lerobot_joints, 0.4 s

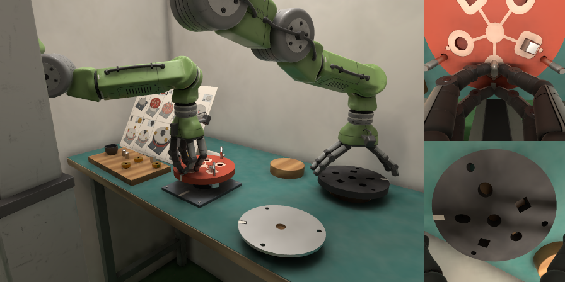R joints 28 31 27 18 153 90 8, 551 -453 57, 0 0 -100, -46 89 0, 126, tips 19 -101 127, 18 102 129, -18 102 129, -18 -101 130. L joints -47 -25 56 64 39 -116 164, 322 -62 82, 0 0 -100, -21 -98 0, 9, tips 18 12 146, 18 -13 146, -18 -7 144, -18 8 144. Torso joints 817. Base. Camera -304 -528 406, 81 50 -30, 52 -85 -2
{"right_j1.pos": 28.4, "right_j2.pos": 30.8, "right_j3.pos": 27.2, "right_j4.pos": 17.6, "right_j5.pos": 153.3, "right_j6.pos": 89.9, "right_j7.pos": 7.8, "right_grip.pos": 100, "right_thumb_x.pos": 18.7, "right_thumb_y.pos": -100.5, "right_thumb_z.pos": 127.4, "right_index_x.pos": 18.4, "right_index_y.pos": 102.1, "right_index_z.pos": 128.7, "right_middle_x.pos": -18.4, "right_middle_y.pos": 102.4, "right_middle_z.pos": 128.6, "right_ring_x.pos": -18.4, "right_ring_y.pos": -100.8, "right_ring_z.pos": 129.6, "left_j1.pos": -47.1, "left_j2.pos": -25.3, "left_j3.pos": 56.2, "left_j4.pos": 63.7, "left_j5.pos": 38.6, "left_j6.pos": -116.0, "left_j7.pos": 163.9, "left_grip.pos": 7, "left_thumb_x.pos": 18.2, "left_thumb_y.pos": 12.4, "left_thumb_z.pos": 146.4, "left_index_x.pos": 18.4, "left_index_y.pos": -12.5, "left_index_z.pos": 146.4, "left_middle_x.pos": -18.4, "left_middle_y.pos": -7.4, "left_middle_z.pos": 143.8, "left_ring_x.pos": -18.4, "left_ring_y.pos": 7.8, "left_ring_z.pos": 143.9, "t1.pos": 817.4, "forward.pos": 0.0, "left.pos": 0.0, "turn_left.pos": 0.0}

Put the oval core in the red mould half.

{"right_j1.pos": 28.4, "right_j2.pos": 30.7, "right_j3.pos": 27.3, "right_j4.pos": 17.6, "right_j5.pos": 153.3, "right_j6.pos": 90.0, "right_j7.pos": 7.8, "right_grip.pos": 100, "right_thumb_x.pos": 18.7, "right_thumb_y.pos": -100.5, "right_thumb_z.pos": 127.4, "right_index_x.pos": 18.4, "right_index_y.pos": 101.8, "right_index_z.pos": 128.9, "right_middle_x.pos": -18.4, "right_middle_y.pos": 102.4, "right_middle_z.pos": 128.5, "right_ring_x.pos": -18.4, "right_ring_y.pos": -101.9, "right_ring_z.pos": 128.6, "left_j1.pos": -47.1, "left_j2.pos": -25.3, "left_j3.pos": 56.2, "left_j4.pos": 63.7, "left_j5.pos": 38.6, "left_j6.pos": -116.0, "left_j7.pos": 164.0, "left_grip.pos": 20, "left_thumb_x.pos": 18.2, "left_thumb_y.pos": 22.0, "left_thumb_z.pos": 146.2, "left_index_x.pos": 18.4, "left_index_y.pos": -22.7, "left_index_z.pos": 146.1, "left_middle_x.pos": -18.4, "left_middle_y.pos": -18.0, "left_middle_z.pos": 145.8, "left_ring_x.pos": -18.4, "left_ring_y.pos": 18.4, "left_ring_z.pos": 145.8, "t1.pos": 817.3, "forward.pos": 0.0, "left.pos": -0.1, "turn_left.pos": 0.0}
